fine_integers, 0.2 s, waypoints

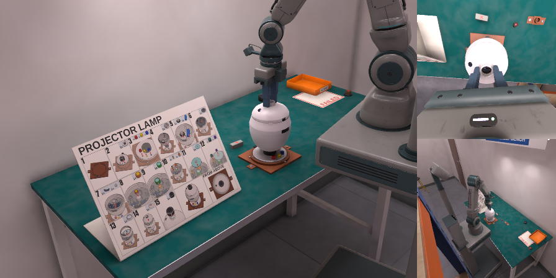R 377 126 206, 1 -1 -100, -1 -100 1, 30. Base. Camera -319 1230 790, 58 -66 -48, -77 -63 -5
37673,12586,20550,31340,-117,224,3020,0,0,0

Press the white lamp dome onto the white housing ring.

37584,12600,20440,31347,-169,95,24,1,1,-1
